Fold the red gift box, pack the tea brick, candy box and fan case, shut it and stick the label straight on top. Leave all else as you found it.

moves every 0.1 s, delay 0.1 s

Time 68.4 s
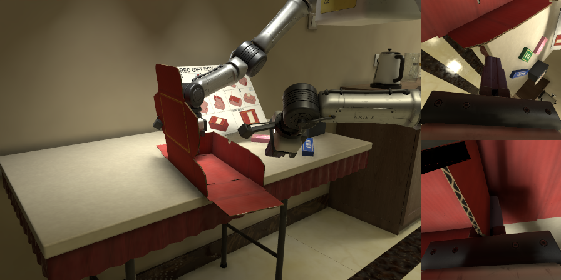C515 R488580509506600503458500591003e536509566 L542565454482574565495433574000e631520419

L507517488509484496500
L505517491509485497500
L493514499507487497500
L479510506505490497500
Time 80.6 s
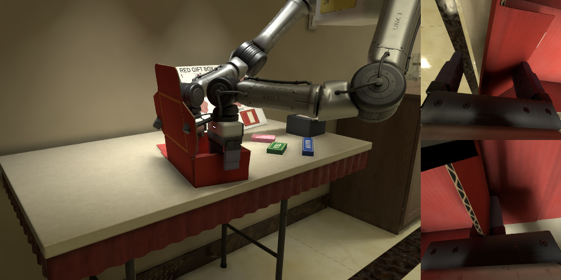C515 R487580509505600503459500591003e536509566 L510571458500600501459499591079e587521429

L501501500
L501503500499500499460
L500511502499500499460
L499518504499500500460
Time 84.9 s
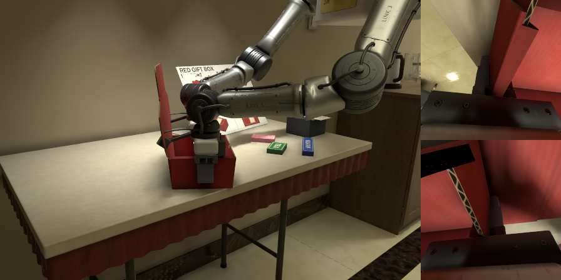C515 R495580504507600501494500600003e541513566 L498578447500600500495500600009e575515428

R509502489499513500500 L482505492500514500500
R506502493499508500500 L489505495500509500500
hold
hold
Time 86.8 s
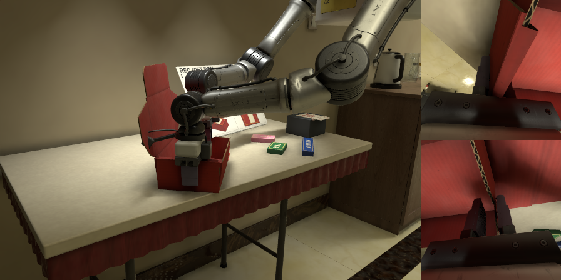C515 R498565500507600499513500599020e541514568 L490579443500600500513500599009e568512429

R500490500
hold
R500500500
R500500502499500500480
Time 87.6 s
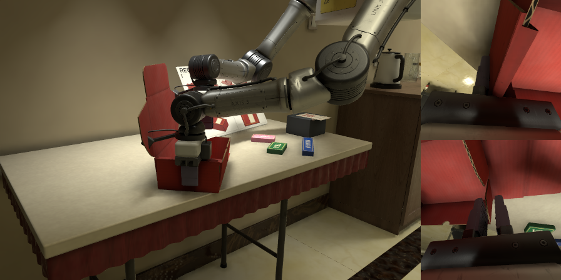C515 R499559508502598482513518598007e546518583 L490579443500600500513500599009e568512429

R505496529481502506500
R506497529482503506500
R509500528485507505500
R512504526487511505500
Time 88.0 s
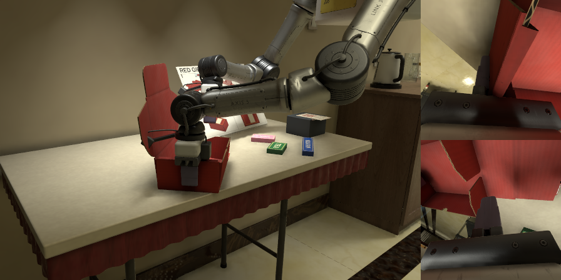C515 R502558520493590458516543589000e558523602 L490579443500600500513500599009e568512429

R514507521490515505500
R515508518493517504500
R515509516494518503500
R515509516494518503500
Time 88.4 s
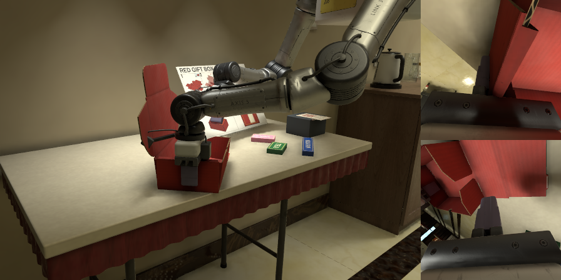C515 R507560527478584451530554579000e571526609 L490579443500600500513500599009e568512429

R516509517495518503500
R516509517495518503500
R515510516495518503500
R515511517495518504500
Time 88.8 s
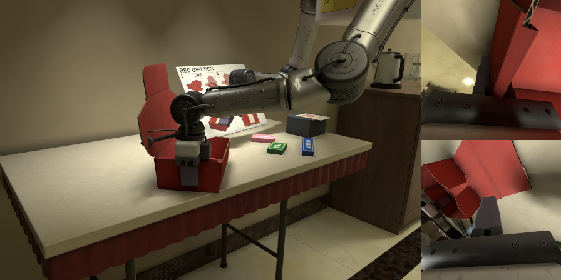C515 R514564535460578453548562561000e593530612 L490579443500600500513500599009e568511429

R516516517495518504500 L502503500503500499500
R517523517495516503500 L502502499506500499500
R514533513497511502500e529499494 L502502499508500499500
R507538507499505501500 L502502499508500499500
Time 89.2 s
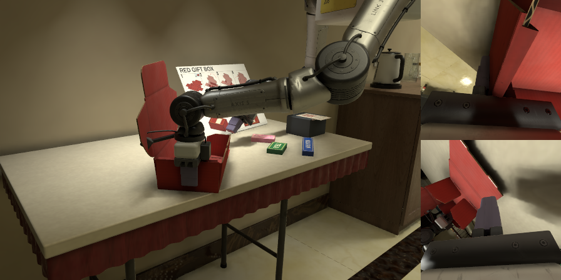C515 R520572541447573458557568546000e608530610 L490579443501600506513494599009e568511429

R493527495 L501502499506500499500
R480510485 L501502499504500499500
R473501480
R475497481
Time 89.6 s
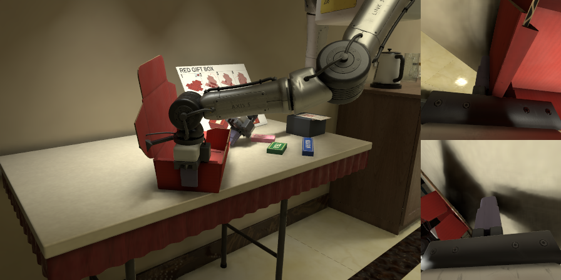C515 R515581538446573458558568545000e607531606 L490579443502599513514487598009e568511428

R486483485500497500500 L502502500498499500500
R496469489500494500500 L502502501495500501500
R497465490500489499500e478496517 L502502503493501501500
R494469489500484499500 L501502502493501501500
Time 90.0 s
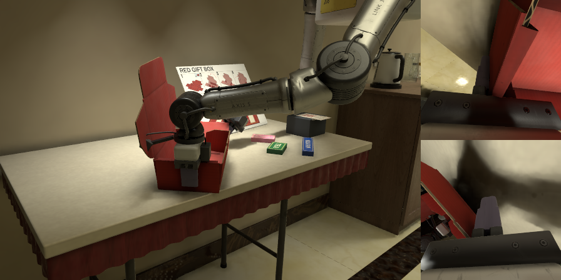C515 R510572532448573455555568548000e600533602 L490579443501600509512491599009e568511428

R489472486500481500500 L500503501493501501500
R489474482500481500500 L501504501494501501500
R490475478500481500500
R489478475500481500500 L501505500
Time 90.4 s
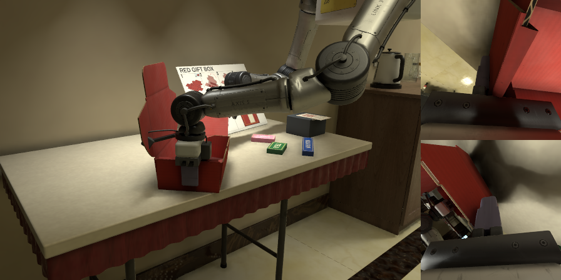C515 R506559524464573442538568562000e580529609 L490579443500600501512499599009e568512429

R489481472500481499500
R488484470501482499500
R488488469500482500500
R488492467500482500500
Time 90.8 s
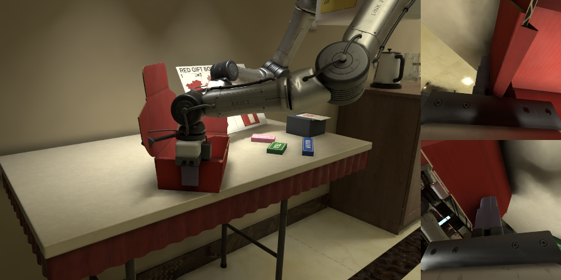C515 R501553511481574435520567571000e563525603 L490579443500600501512499599009e568512429

R489497464500486500500
R491499463500491500500
R496501476
hold
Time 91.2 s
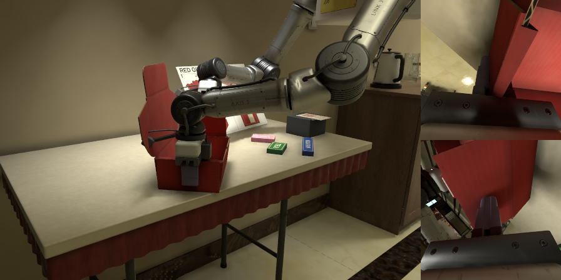C515 R498552498491574433510567573000e553522592 L490579443500600501512499599009e568512429

hold
hold
R499503498508500499540
R499507498516500498540
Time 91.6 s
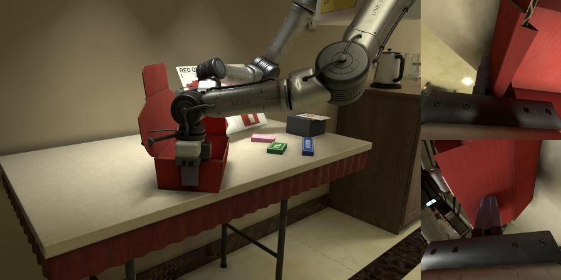C515 R498553498492577437510564576000e552522591 L490579443500600500512500599009e568512429

R499508498519500497540
R500509501519500497540
R501510501519500497540
R501510501519500498540
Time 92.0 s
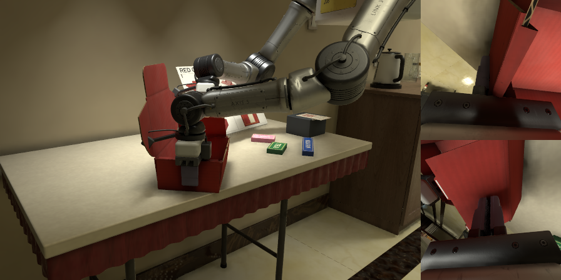C515 R497555497495590456512544589009e547519585 L490579443500600500512500599009e568512429

R501510501520500498540
R501510501519500497540
R501512500518500497540
R500514499517500498538
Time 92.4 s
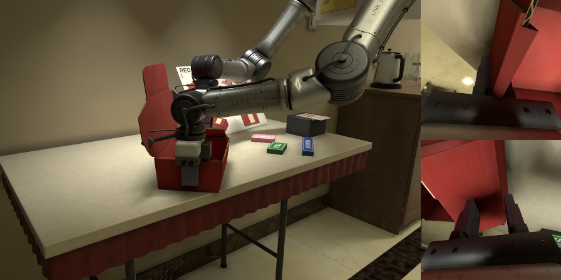C515 R497559498498598482513518598045e542516577 L490579443500600500513500599009e568512429

R500518498513500498500
R500521498509500499500
R501523503505500499500
R502520506
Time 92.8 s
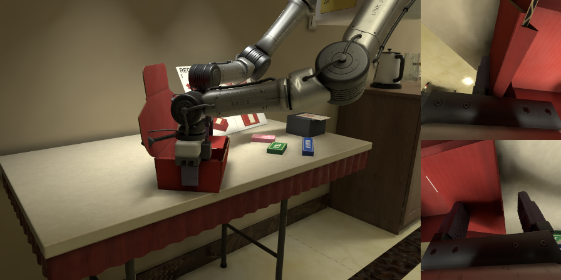C515 R497568497500600500513500599078e540513567 L490579443500600500513500599009e568512429

R502513506
R501506503
hold
hold
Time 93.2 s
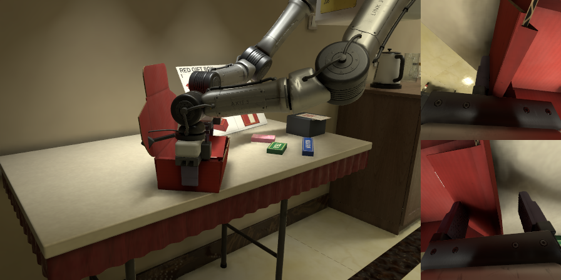C515 R497571499500600500513500599079e541513567 L490579443500600500513500599009e568512429

R501511499500500500460
R501519497501500500460
R501517500504500499460
R501508504506500499500
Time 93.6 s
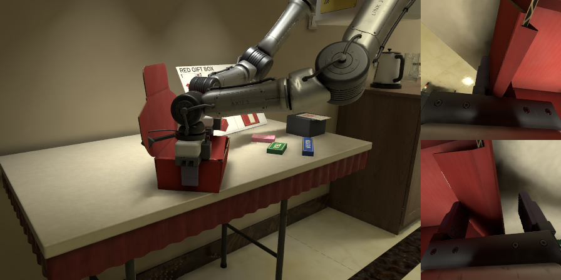C515 R498576498500600500513500599079e542513565 L490579443500600500513500599009e568512429

R501503506507500499460
R501502507508501499460
R500501508509501499460
R500500508508500499460
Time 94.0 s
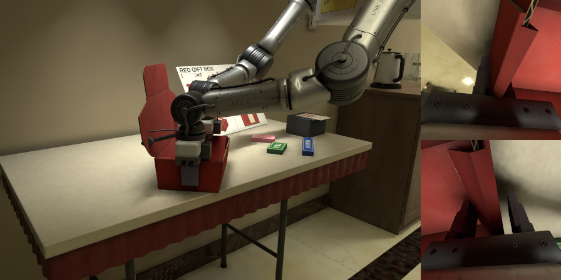C515 R498577500502599513513487598041e541512561 L490579443500600500513500599009e568512429

R501500505505500499460
R501500503502500500500e497498501
R500500503497500500500
R500499498492500501500
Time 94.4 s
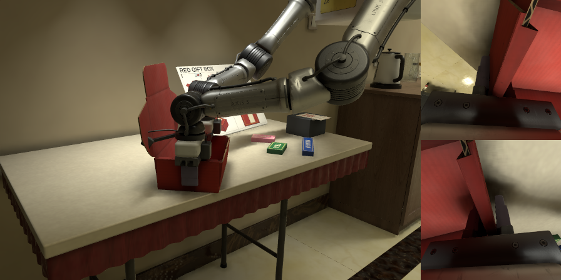C515 R498577501502599515513485598016e540511561 L490579443500600500513500599009e568512429

R501498498490501501500
R501498499491501501500
hold
R499498500499500501500
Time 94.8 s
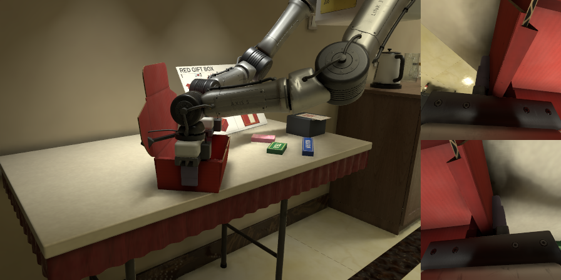C515 R498576500500600501513499599009e542514567 L490579443500600501513499599009e568512429

hold
hold
R500505500499501501509 L502507500499500500509
R500512500 L502509500
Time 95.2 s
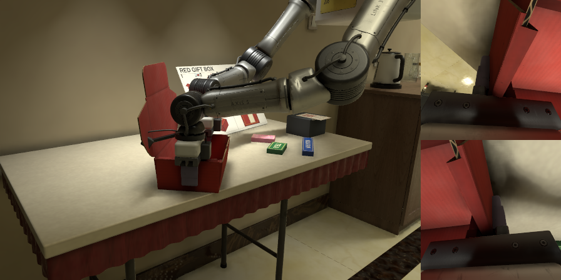C515 R498577501500600501513499599009e542514567 L490579443500600501513499599009e568512429

R501515499 L502511500
R501518499 L502512500
R502513499500500500509
R502512500
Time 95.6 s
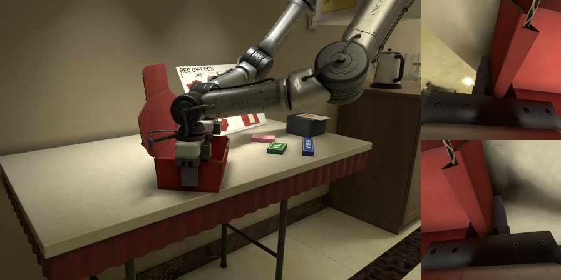C515 R497579500500600501513499599011e542514566 L490579443500600500513500599010e568511429

L502511500
hold
hold
hold
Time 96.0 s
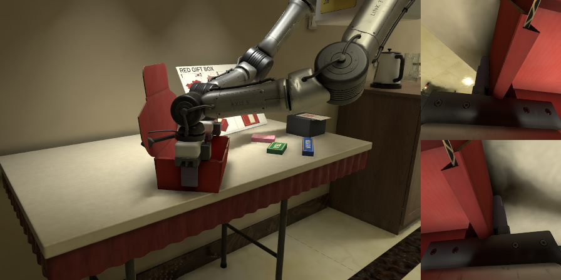C515 R497579500500600500513500599011e542514566 L490579443500600500513500599010e568512429

R502510500499501500512 L502511500500501500513
hold
hold
hold
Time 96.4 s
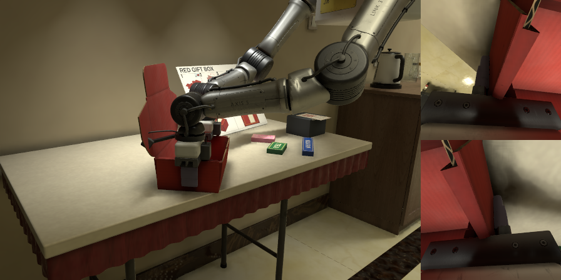C515 R497579500500600499513501599017e542514566 L490579443500600500513500599010e568512429

hold
L502510500
R502511501
R502514501 L502508500
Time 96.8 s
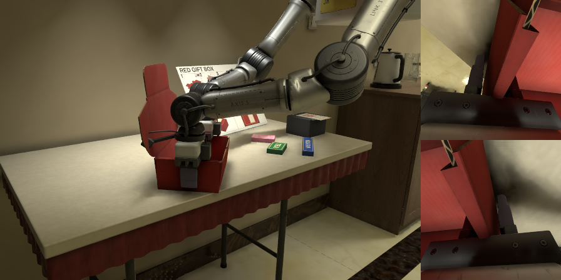C515 R497579500500600498513502599023e542514567 L490579443500600500513500599023e568512429

R502516501 L502507500
R502517501 L502506500
hold
hold
R502515502 L502508500
